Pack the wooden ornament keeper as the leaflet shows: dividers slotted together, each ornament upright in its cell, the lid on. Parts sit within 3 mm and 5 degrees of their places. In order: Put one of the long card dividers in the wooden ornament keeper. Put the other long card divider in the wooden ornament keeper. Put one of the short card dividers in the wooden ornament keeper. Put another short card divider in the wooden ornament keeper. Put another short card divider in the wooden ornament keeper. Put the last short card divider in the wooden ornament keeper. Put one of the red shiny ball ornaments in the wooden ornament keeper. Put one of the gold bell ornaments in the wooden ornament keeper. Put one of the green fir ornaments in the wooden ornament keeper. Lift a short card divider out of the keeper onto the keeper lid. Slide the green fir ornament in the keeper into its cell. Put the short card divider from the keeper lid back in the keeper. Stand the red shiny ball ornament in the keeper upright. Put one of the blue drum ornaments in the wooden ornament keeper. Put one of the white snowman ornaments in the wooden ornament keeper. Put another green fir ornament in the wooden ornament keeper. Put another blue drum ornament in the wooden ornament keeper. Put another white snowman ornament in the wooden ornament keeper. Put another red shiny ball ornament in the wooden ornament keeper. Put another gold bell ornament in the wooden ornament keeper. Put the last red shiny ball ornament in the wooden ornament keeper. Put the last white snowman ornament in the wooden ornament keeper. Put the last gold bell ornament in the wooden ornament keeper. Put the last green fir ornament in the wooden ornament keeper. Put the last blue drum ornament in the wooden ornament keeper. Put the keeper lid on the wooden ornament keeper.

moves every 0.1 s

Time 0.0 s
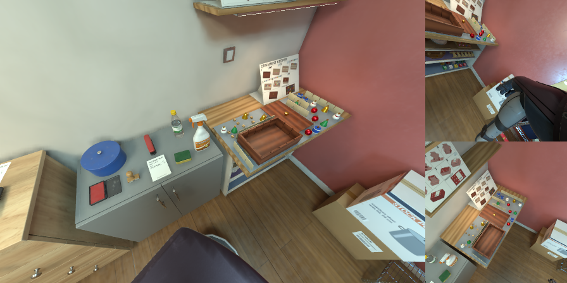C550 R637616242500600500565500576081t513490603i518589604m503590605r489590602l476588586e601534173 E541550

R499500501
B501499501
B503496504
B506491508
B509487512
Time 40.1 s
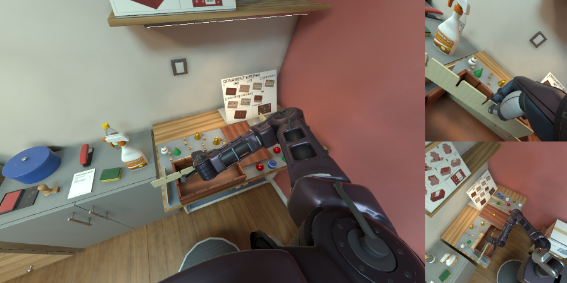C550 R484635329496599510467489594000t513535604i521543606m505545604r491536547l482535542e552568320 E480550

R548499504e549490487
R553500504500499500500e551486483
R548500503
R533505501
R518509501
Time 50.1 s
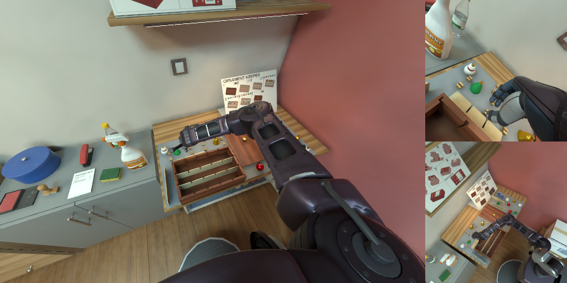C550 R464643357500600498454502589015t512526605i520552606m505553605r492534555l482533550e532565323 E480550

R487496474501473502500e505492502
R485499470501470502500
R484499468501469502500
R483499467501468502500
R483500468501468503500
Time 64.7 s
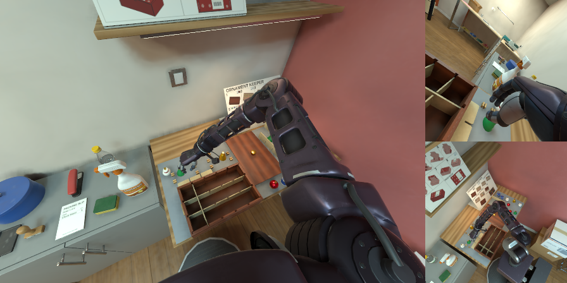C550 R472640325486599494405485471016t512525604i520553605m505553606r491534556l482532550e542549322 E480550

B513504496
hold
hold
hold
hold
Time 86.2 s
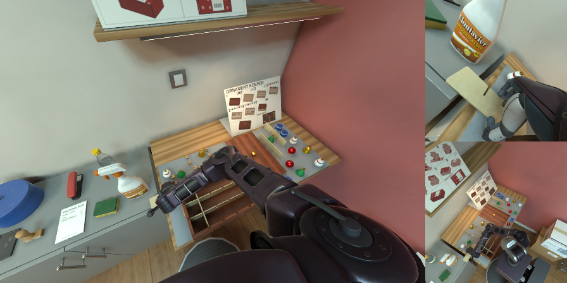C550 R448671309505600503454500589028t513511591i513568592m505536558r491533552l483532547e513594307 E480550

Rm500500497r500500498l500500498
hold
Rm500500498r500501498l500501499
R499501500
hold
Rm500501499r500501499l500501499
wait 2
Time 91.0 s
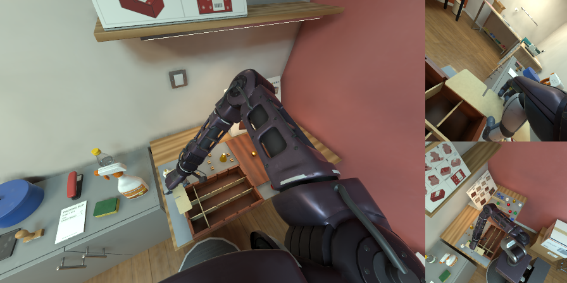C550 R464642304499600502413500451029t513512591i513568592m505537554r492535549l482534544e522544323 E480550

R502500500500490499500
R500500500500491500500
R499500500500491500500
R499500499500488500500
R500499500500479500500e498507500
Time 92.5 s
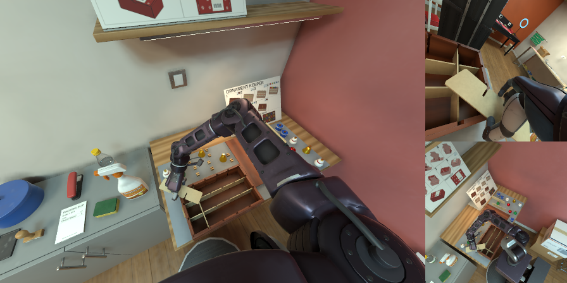C550 R465649305500600501466501406029t513512591i513568592m505537554r492535549l482534544e519562322 E480550

hold
hold
hold
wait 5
R499502499499500499500
R499504499499500498500e499509499
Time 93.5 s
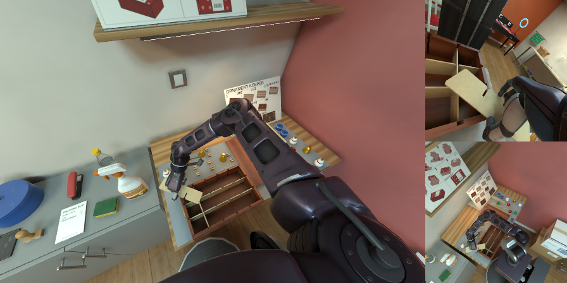C550 R465649306500600501466501406029t513512591i513568592m505537554r492535549l482534544e519562322 E480550

R499505499499499497500e499511498
R500505499499499498500e499510498
R500505499499500499500e500509498
R500505498e500508499
R499504499e501508499
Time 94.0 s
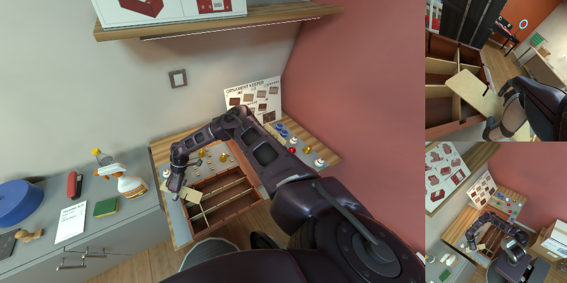C550 R465652305503600499466500406029t513512591i513568592m505537554r492535549l482534544e519567321 E480550

R499503499e502507499
Re502505499
hold
R500500499
hold
hold
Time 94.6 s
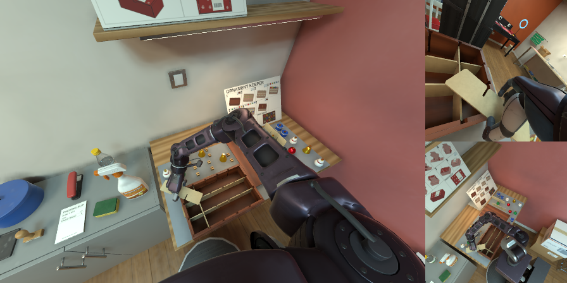C550 R465653306503600499466500406029t513512591i513568592m505537554r492535549l482534544e520569320 E480550

Rt500502499i500497499
Rt500499500i500499500
Rt499498500i500502500
Rt500495502i500505503
Rt500492506i500507507m500500502r500500502l500500501
Rt500493507i500507507m500499505r500500503l500499503
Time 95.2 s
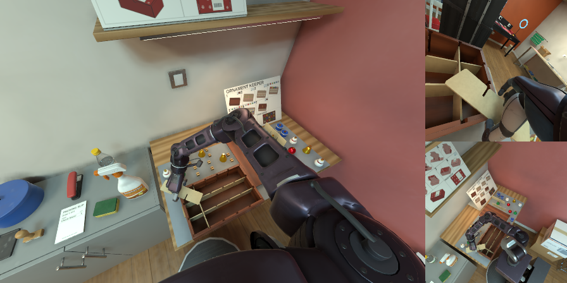C550 R465653306503600499466500406034t513508592i513571594m505537554r492535549l482534544e520569320 E480550

Rm500499506r500500503
Rm500500505r500500503l500500503
Rm500500503
Rm500500502r500500502
Rl500500501
Rr500500501
hold
R499499499r500499501
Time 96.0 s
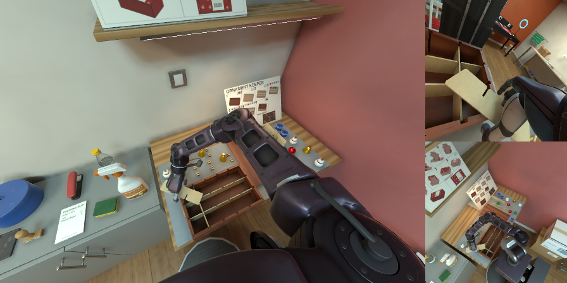C550 R465653306503600499466500406042t513502599i513577600m505536562r492535554l481534549e520569320 E480550

R499494499l501499501e503499501
R500487499e506497503
R500482499e509493503
R500481498
R499482498500500499500
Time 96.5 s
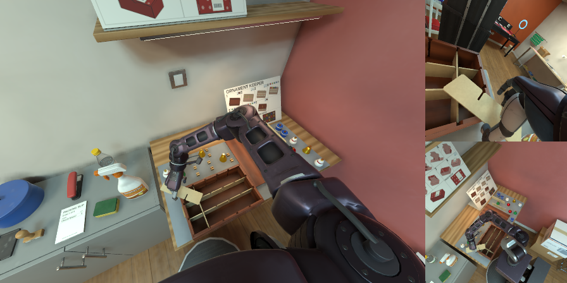C550 R465647306503600499466500406042t513502599i513577600m505536562r492534555l482533550e523566321 E480550

R499486498
R499491499
hold
hold
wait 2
Rm500500501
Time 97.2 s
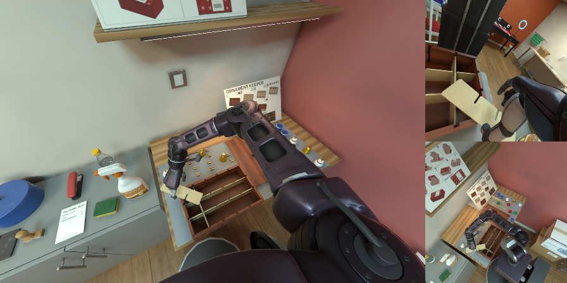C550 R465643306504600499466500406042t513502599i513577600m505536562r492534555l482533550e523564322 E480550

Rt500497503i501503503m500501510
Rt502492505i504508505m499508527
Rt502490504i505509504m499532539
Rt502491501i505507501m500550530
Rt499495500i503504500m501539514
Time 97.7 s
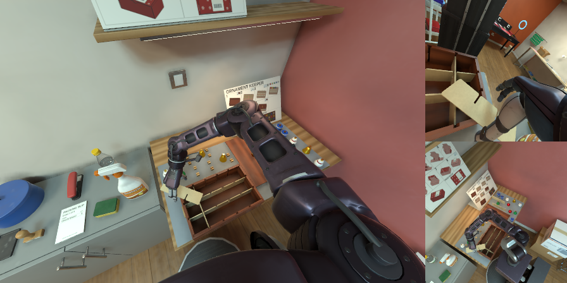C550 R465643306504600499466500406078t515491603i519588604m504575605r492534555l482533550e523564322 E480550

Rt498497500m501524502
Rt498499500
hold
R500498499
R500492499499500501500
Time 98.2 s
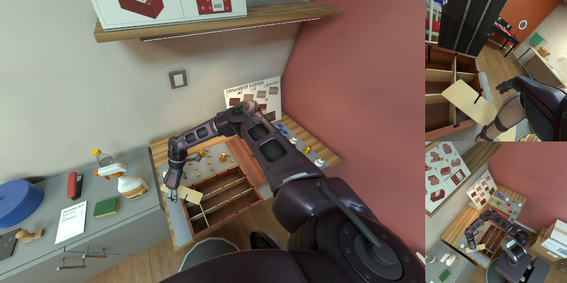C550 R465643306504600499466500406081t513489603i520590604m505589606r492534555l482533550e523563322 E480550

R500483499498500502500
R500473499497500504500
R500468499497500504500
R500472500497500503500
R499480499498500502500
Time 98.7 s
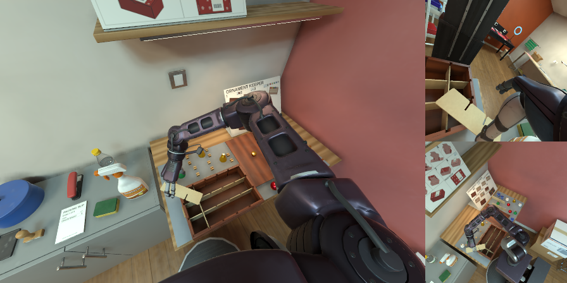C550 R465631306499600495466495406081t513489603i520590604m505589606r492534555l482533550e528558324 E480550

R499490499
hold
hold
hold
R498499497499500501500
R494497495498500504500e501500500
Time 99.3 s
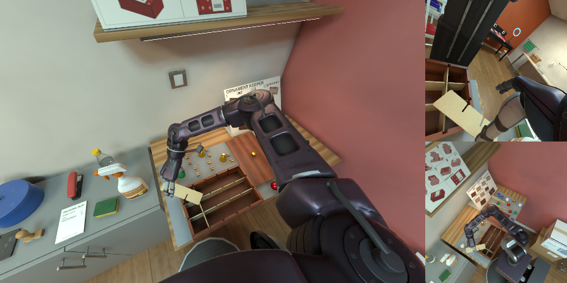C550 R465629306497600493466493406081t513489603i520590604m505589606r492534555l482533550e529557324 E480550

R489495493497500507500e500499500
R483493491496501510500e498499500
R477490489495502514500e498500500
R472487488494503517500e497500500
R468484489494505520500e496500500
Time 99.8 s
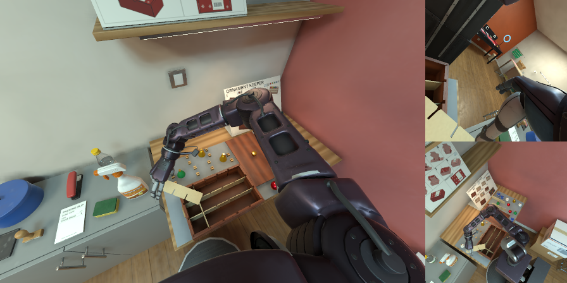C550 R454623301474595485467477408081t513489603i520589604m505589606r492534555l482533550e528555324 E480550

R465482491495507522500e497499500
R463481495497510523500e499501499
R461481500499513523500e498502499
R462483506501516521500e497501499
R464487512503518518500e495502500
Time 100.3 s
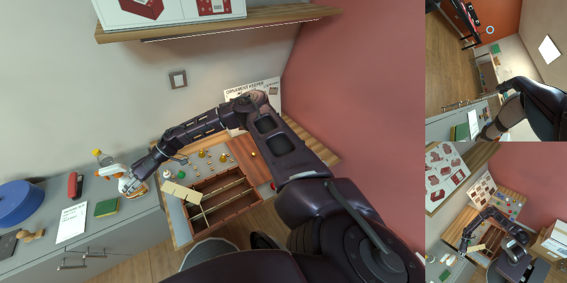C550 R436615301441580490462462416081t513489603i520589604m505589606r492534555l482533550e526557324 E480550

R468490519506520514500e495500500
R475497525509522508500e497501500
R483503530511523502500e498500499
R492512532513522495500e498500500
R502518532513520488500e500499500
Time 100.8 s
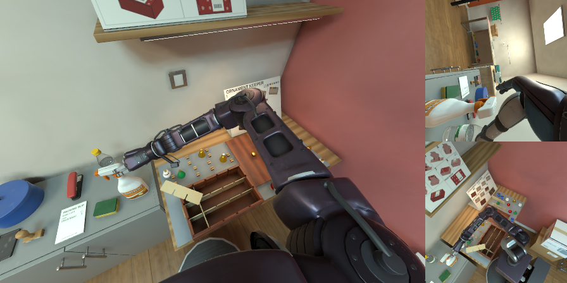C550 R425614317438573529434472430081t513489603i520589604m505589606r492534555l482533550e524554323 E480550

R513523529512516482500e501499500
R522522526510512478500e501496500
R530525518507507474500e502496501
R535523509503502473500e503497501
R537518500499497473500e503495501
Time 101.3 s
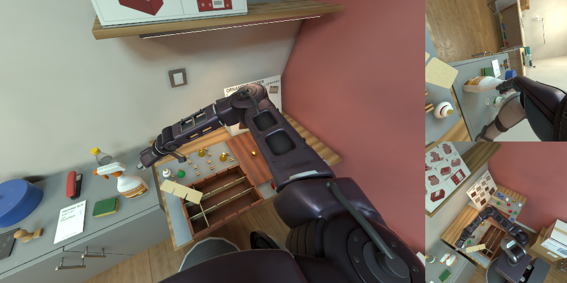C550 R440626327476586545422511438081t513489603i520589604m505589606r492534555l482533550e524553324 E480550

R537512492495492474500e501492500
R535508485491489477500e501492500
R532502480488487481500e501492501
R528499475486486484500e501496501
R524493474485485488500e501497501
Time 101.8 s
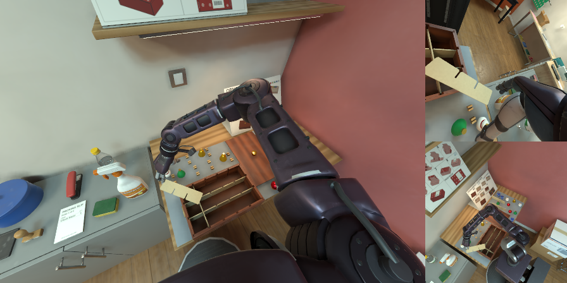C550 R457629318500597526444522420081t513489603i520589604m505589606r492534555l482533550e525550324 E480550

R519489475484485491500e500496501
R515489477485487494500e501497501
R511489479486489497500e501499501
R508489483488491499500e501499501
R505491487491493499500e500499500
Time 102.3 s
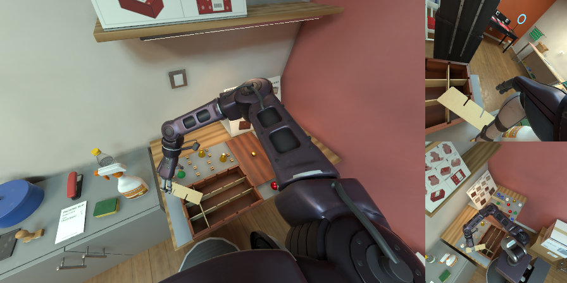C550 R464625307504600503463504407081t513489603i520589604m505589606r492534555l482533550e526549324 E480550

R503493491494495499500e500499500
R501496494496497500500
hold
R500500499500500500500
hold
hold
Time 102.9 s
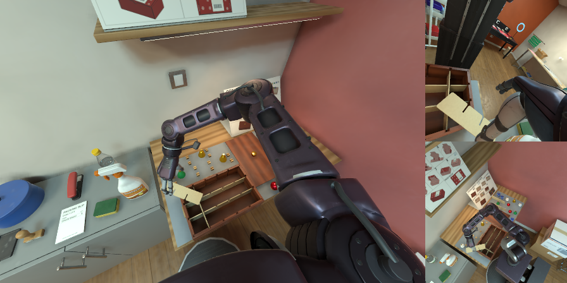C550 R465624306504600499466500406081t513489603i520589604m505589606r492534555l482533550e526550324 E480550

R498501500502509496500t500503501i500497501m500497500
R497503501504518493500t500512501i500488501m500488499
R496504502505525490500t500511501
R495505503506528489500t500512500i500489500m500489500
R495506504506529488500t500511500i500489500m500488501
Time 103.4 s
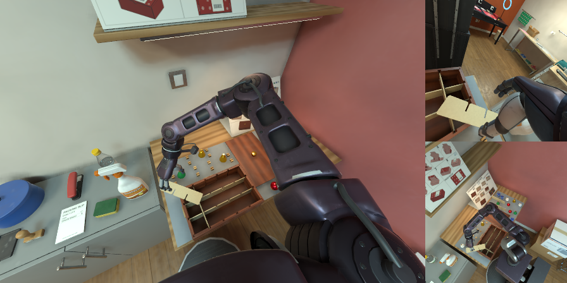C550 R464625307517599502440512421063t513502605i519577605m505577605r492534555l482533550e525546324 E480550

R495506504507529488500t500512500i500488500m500488500e492490498
R495505504507529488500t500513500i500489500m500488500e493493498
R496505504507530488500t500511500i500489500m500489500e492496498
R496505505506530488500t500508500i500495500m500495500e489496497
R495505505506530489500t500503500i500496500m500496500e492500498
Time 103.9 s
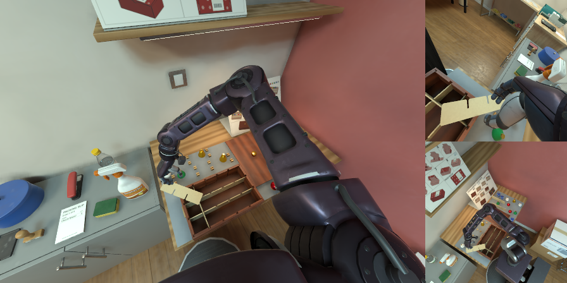C550 R463628310538593498414534462028t513519605i519560606m505560606r492534555l482533550e520542322 E480550

R495506505507530489500t500502499i500497499m500497499e492507499
R496506505507530488500t501509498i500493499m500494498r500500498l500500499e492509499
R496506505506530488500t500501500i501500500m501500500r500500501l500500501e492514499
R496506504506530488500m500502501r500500501l500500501e493518499
R496506505503530489500r500500501
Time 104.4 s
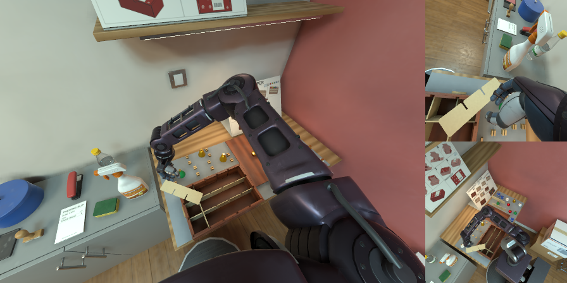C550 R462630312552584484416554512022t513523604i520557605m505557605r492534556l482533550e516547322 E480550

R497506506499529490500i500501500
R498506507494529491500t500499500e499524499
R498507507491529492500e503526499
R500507508489530493500
R499507507489530494500
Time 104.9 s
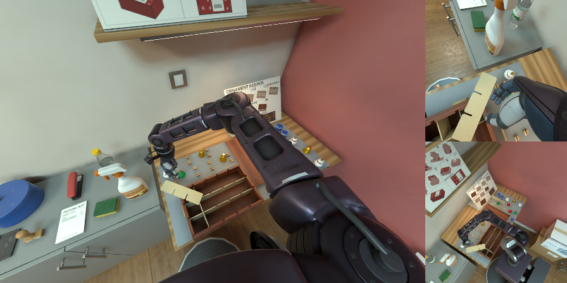C550 R461634315547572449441569543025t513521604i520558605m505558605r492534556l482533551e515558321 E480550

R499507506489529494500e501513498
R499507506489529494500e500510498
R499506506488529494500
R500506506488529494500
R500507505489529494500
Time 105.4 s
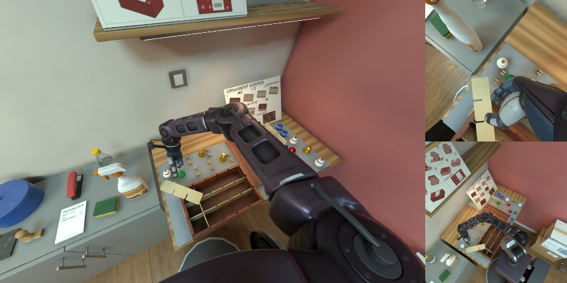C550 R459637318519554418474583549025t513521604i520558605m505558605r492534556l482533551e515564320 E480550

R501507505489530494500
R501507504488530494500
R501508503488529494500
R501510502489527494500e509511498
R500513502491523495500e506511497
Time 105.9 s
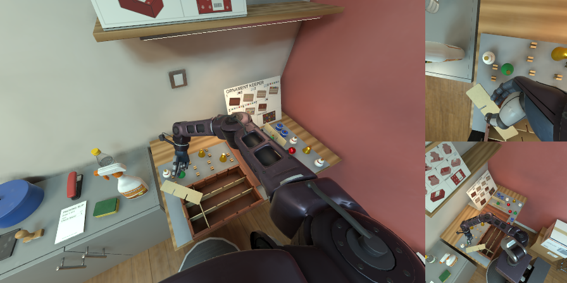C550 R459640320479536409506593536025t513521604i520558605m505558605r492534556l482533551e519572319 E480550

R500521502495514497500e498516494
R499527501e490520489
R499527499500501500500e486520488
R499522498
R499512499
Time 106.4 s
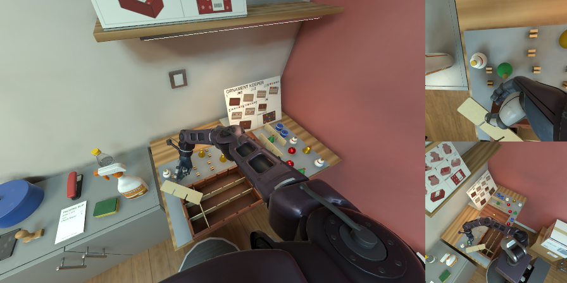C550 R458651321468532411512595530025t513521604i520558605m505558605r492534556l482533551e515581315 E480550

R499504499
hold
hold
hold
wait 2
R497499494502500500500
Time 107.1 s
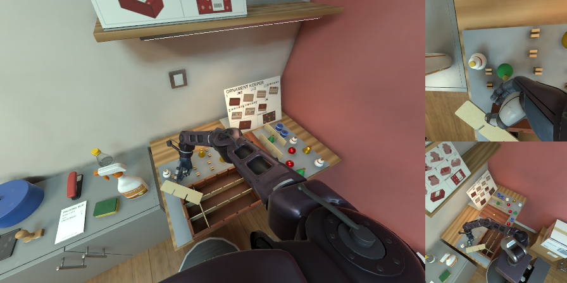C550 R458653321468532411512595530025t513521604i520558605m505558605r492534556l482533551e514581314 E480550

R496498490
R495498488502500500500
R496499488
R496499489
R496499489
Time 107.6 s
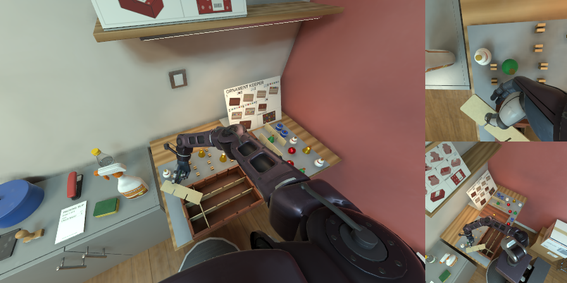C550 R456653317468535412512594532025t513521604i520558605m505558605r492534556l482533551e517579316 E480550

R496499490
R497499491
R498500494
R499500497
hold
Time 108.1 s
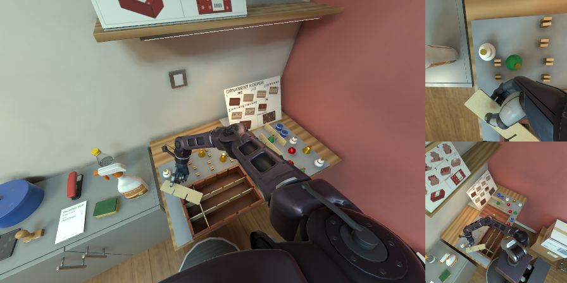C550 R455653313468535412512594532025t513521604i520558605m505558605r492534556l482533551e517579316 E480550

hold
Rt500505500i500495500m500495500
hold
Ri500495500m500494500
Rt500504500i500495500m500494500
Rt500504500i500495500m500494500
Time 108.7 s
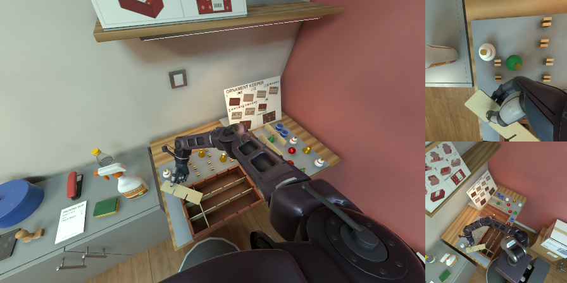C550 R455653313468535412512594532013t513526604i520552605m505551606r492534556l482533551e517579316 E480550

Rt500504500i500495500m500494500
Rt500504500i500495500m500494500
Rt500504500i500495500m500494500
Rt500504500i500495500
Rt500502499i499499499m500498498l500500499
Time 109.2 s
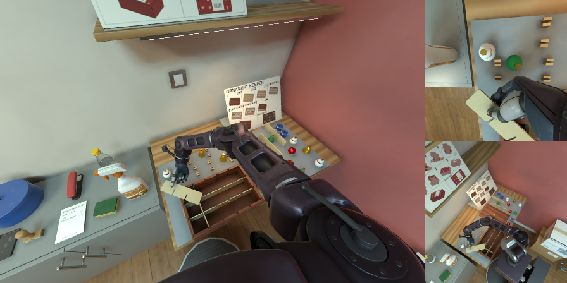C550 R455653313468535412512594532002t513530605i521545606m505544606r492534556l482533551e517579316 E480550

Rt500507497i499497498m500497497r500500498l500500498
Rt501510496i499497498m500496497
Rt501509497r500500497l501500498
Rl501501498
Rr500500498
Rr500500498l500500498
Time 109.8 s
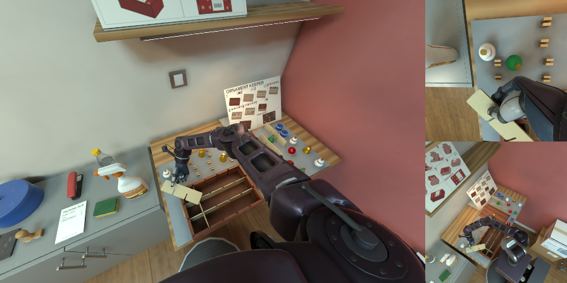C550 R455653313468535412512594532000t513532604i520544605m506543605r492534552l483534547e517579316 E480550

Rr500500498l500500498
R500499499
R500495499r500500498l500500498
R499491499
R499488498
R500488498501500501500r500501498l500501499
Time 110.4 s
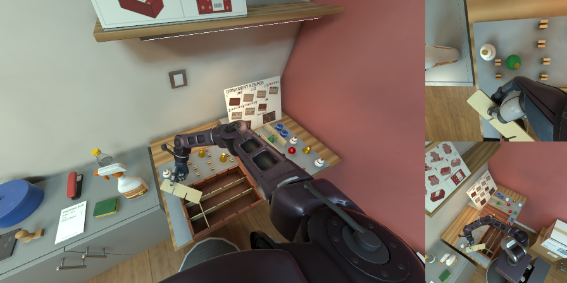C550 R455649313468535412512594533000t513532604i520544605m506543605r492534549l482533544e519577317 E480550

R500489499505497501500
R500490500510493502500
R501490499517488503500e504474509
R502489499523485504500r499501499l500501499
R503488499526483504500
